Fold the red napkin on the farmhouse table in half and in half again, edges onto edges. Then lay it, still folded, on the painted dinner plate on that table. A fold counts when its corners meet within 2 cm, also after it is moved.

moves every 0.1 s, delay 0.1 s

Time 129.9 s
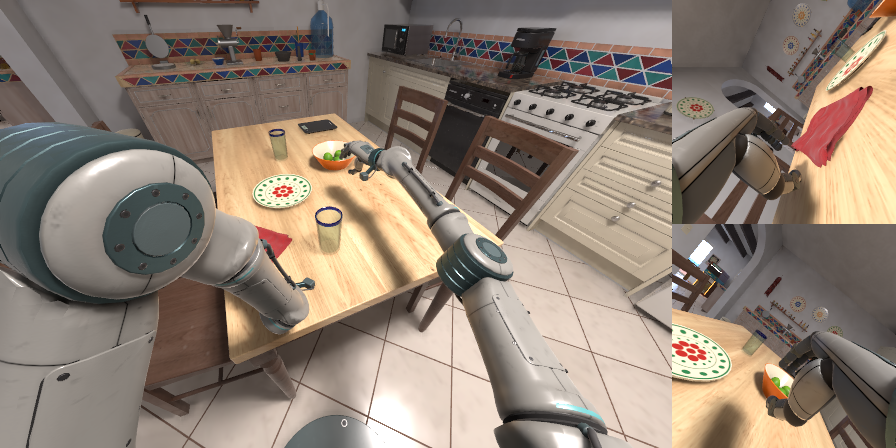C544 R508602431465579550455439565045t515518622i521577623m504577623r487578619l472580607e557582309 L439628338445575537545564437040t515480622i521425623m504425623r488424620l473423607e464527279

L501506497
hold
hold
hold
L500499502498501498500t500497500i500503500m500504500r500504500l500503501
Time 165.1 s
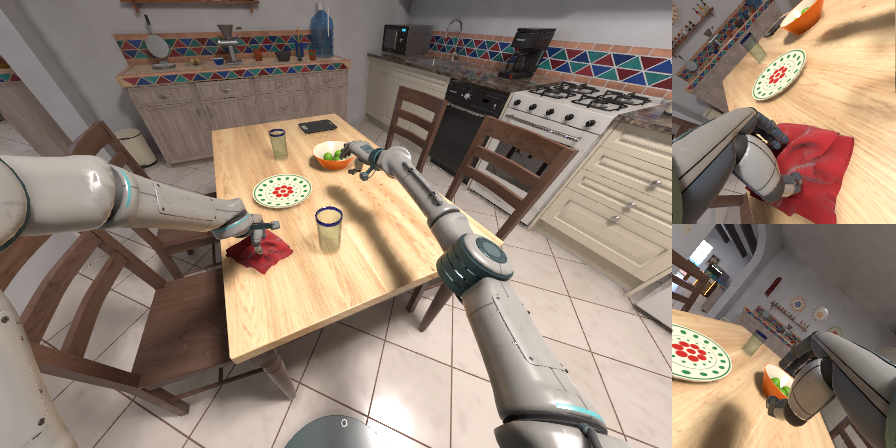C544 R508602431465579550455439565045t515518622i521577623m504577623r487578619l472580607e557582309 L440626365500600501520501402053t515486622i521418623m504418623r487417620l472416606e432522275

L494488525506498501500
L495488524506498501500e511503507
L496489522506499501500
L497491518505499501500
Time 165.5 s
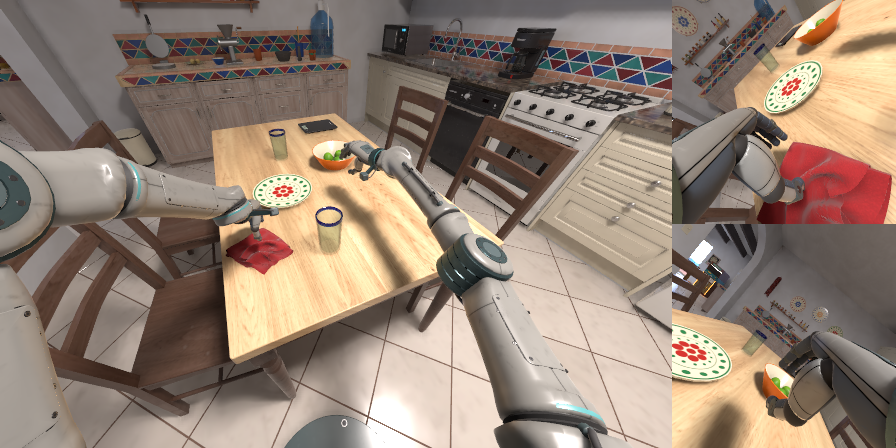C544 R508602431465579550455439565045t515518622i521577623m504577623r487578619l472580607e557582309 L438621375498600509522510403060t515490622i521416623m504415623r487414620l472413605e435523278

L496494512503499501500
L498497506
hold
L500500500
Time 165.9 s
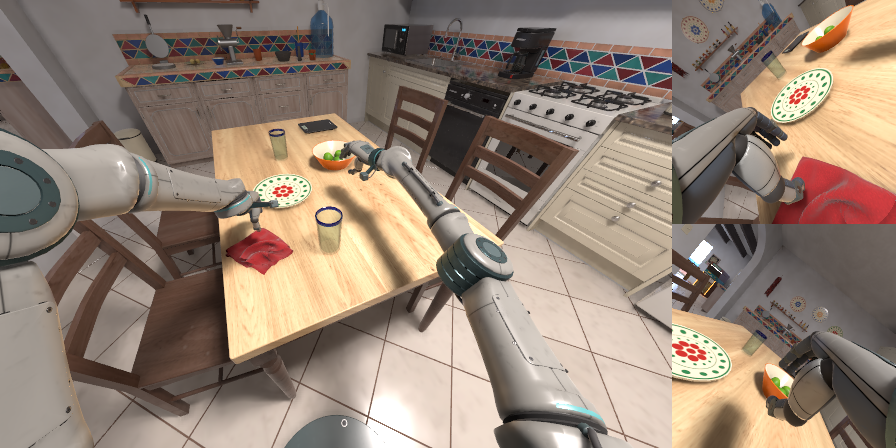C544 R508602431465579550455439565045t515518622i521577623m504577623r487578619l472580607e557582309 L437619380497599513522513403060t515490622i521416623m504415623r487414620l472413605e435524279

hold
L500501500t500494500i500505500m500506500r500506500l500505501
L499506500499500499500t500488500i500511500m500512500r500512500l500511502
L499512500497501499500i500511500m500512500r500512500l500510502
L498518500494502499500i500508500m500505500r500505500
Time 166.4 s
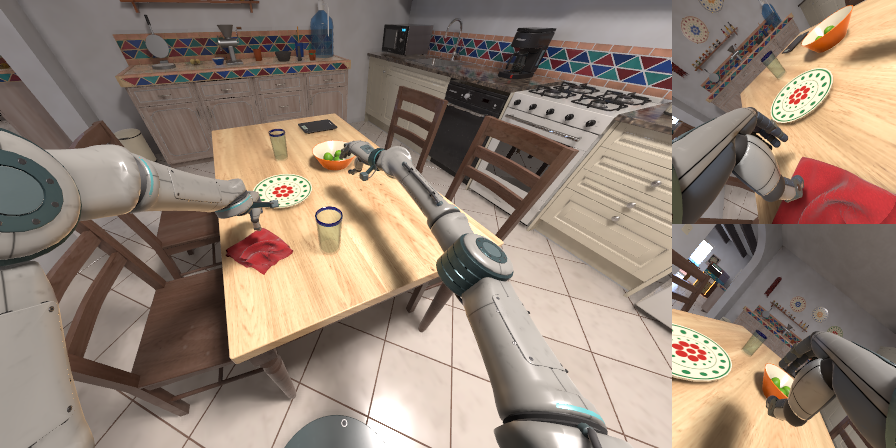C544 R508602431465579550455439565045t515518622i521577623m504577623r487578619l472580607e557582309 L437620380497599513522513403050t515485622i521420623m504420623r487420620l472418606e434525280

L498521500493503499500t500497500m500503500r500503500l500504501
L498521500494503499500t500507500i500502500m501500500r500502500
L499519500495502499500t501500499i500505500m500504500
L500515500497501499500t500497499i500502500m500501500
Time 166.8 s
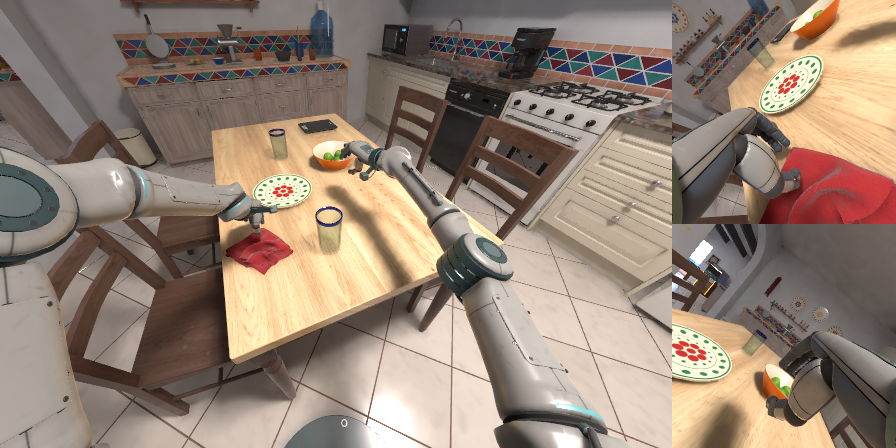C544 R508602431465579550455439565045t515518622i521577623m504577623r487578619l472580607e557582309 L436628379499600504519504402036t515479622i521428623m504427623r487427620l472426608e426531283

L501510500t501487498i500505499m500502500
L501508500t500498500i500499500
L500507500t500501501i500497500m500499500
L500507500m500499500
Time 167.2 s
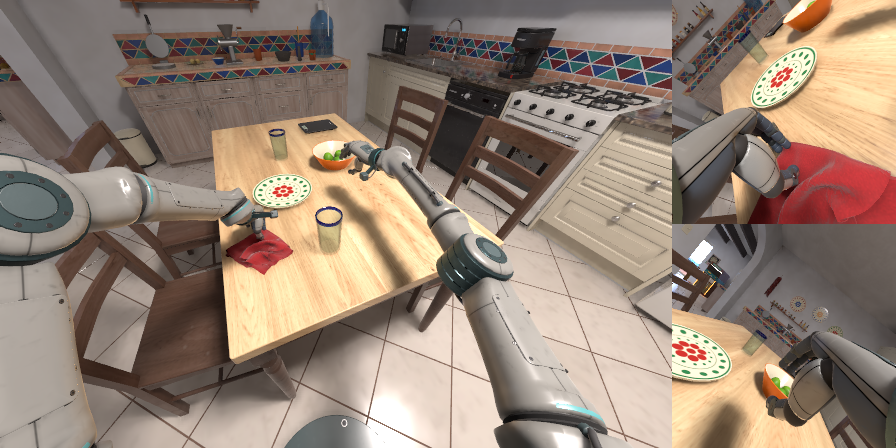C544 R508602431465579550455439565045t515518622i521577623m504577623r487578619l472580607e557582309 L436634379500600501518501402029t515474621i521432623m504429623r487428620l472426608e425534286

L500505500
L500503500
Lt500500501r500504500l500503500
L499503500t501492499i500505500m500502500r500506500l500506500
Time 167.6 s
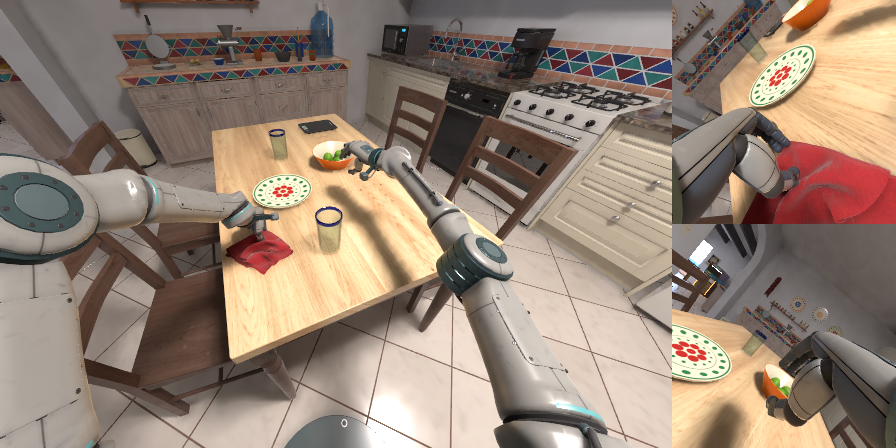C544 R508602431465579550455439565045t515518622i521577623m504577623r487578619l472580607e557582309 L436635379500600501518501402032t515476622i521429623m504428623r487428620l472426608e426535287

Lt502484496i500509499m500504499
Lt502479493i500512498m500506499r500503500
Lt501486495i500508498m500505499r500503500l500503500
L500502500t500498500i500503500r500503500l500503500
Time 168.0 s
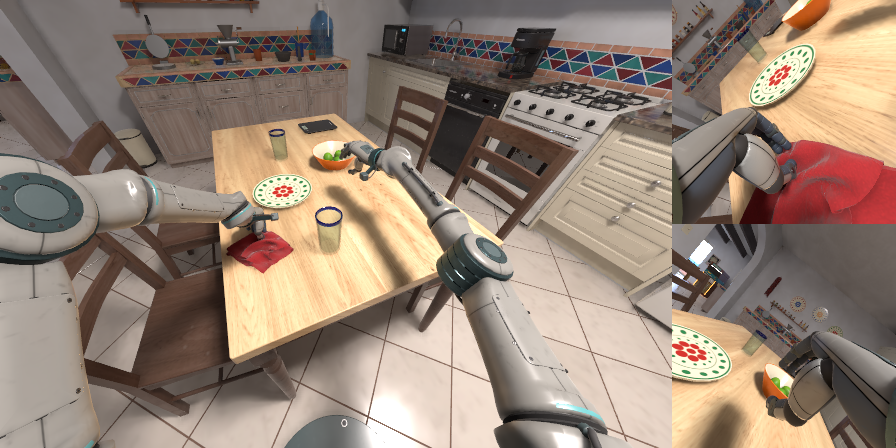C544 R508602431465579550455439565045t515518622i521577623m504577623r487578619l472580607e557582309 L436635379500600501518501402008t517459617i521438622m504433622r488434620l472432608e426535287

Lt499506503i500499501m500501501r500504500l501504500
Lt499508504i500498501
Lr500502500l500502500
Lt500505501i500498500r500500499l500499500
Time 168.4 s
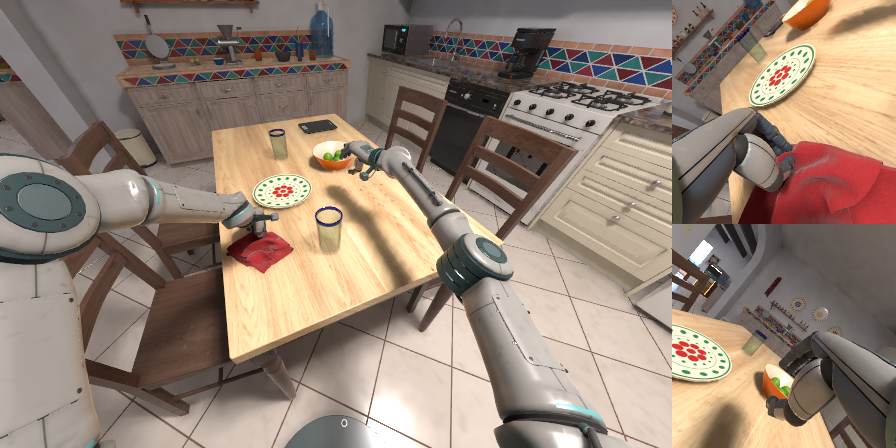C544 R508602431465579550455439565045t515518622i521577623m504577623r487578619l472580607e557582309 L436635379500600501518501402010t516462619i521439622m504435622r488438620l473436608e426535287

Lt499505502i500498501m500498501r500498500
Lt499506502m500501501r500497500l500497500
Lt499502502i500501500m500503501r500500501l500501500
Lt500496499i500503499m500501500r500504500l500504500
Lt501487496i500508498m500503499r500505500
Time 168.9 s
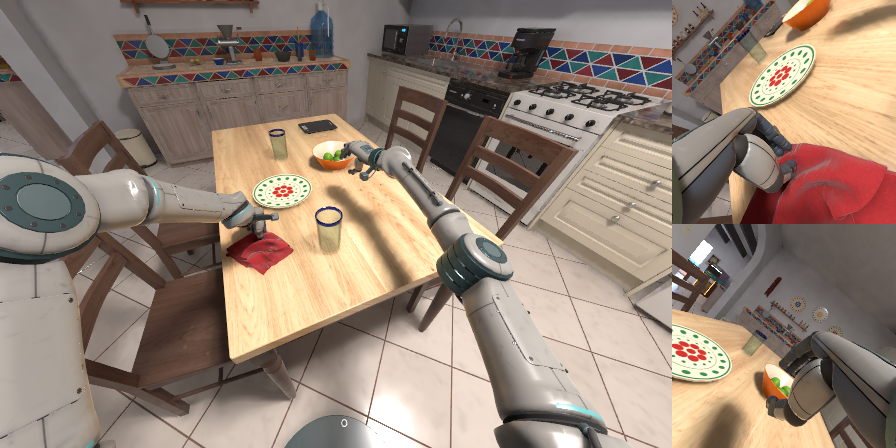C544 R508602431465579550455439565045t515518622i521577623m504577623r487578619l472580607e557582309 L436635380500600501518501402014t515466621i521437623m504437623r488437620l472435608e426535287

Lt502482493i500510498m500504498l500504500
Lr500502500l500502500
Li500507498m500503499
Lt502490496i500509497m500504499r500503500l500502500
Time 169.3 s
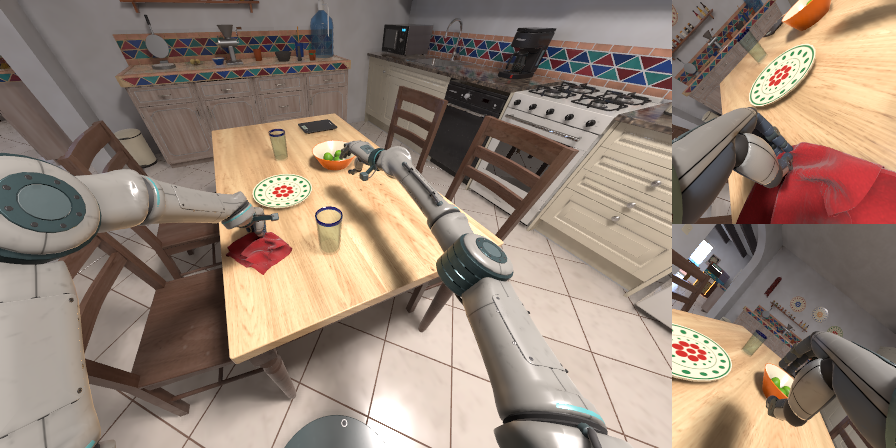C544 R508602431465579550455439565045t515518622i521577623m504577623r487578619l472580607e557582309 L436635379500600501518501402000t516455618i521442622m504440621r488441620l472440608e426535287

Ll500502500
hold
Li499510497
hold
